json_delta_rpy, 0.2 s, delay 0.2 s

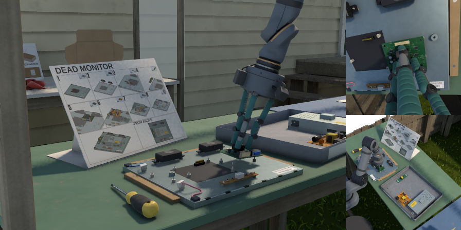R 509 204 70, 17 25 -95, 53 -84 -13, 29. Base. Camera -257 973 362, 80 -57 -20, -58 -81 0

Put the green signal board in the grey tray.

{"arm": {"position": {"x": 10.2, "y": -32.2, "z": 14.5}, "rotation": {"roll": -0.3, "pitch": 0.0, "yaw": -3.1}, "grip": 0.15}}
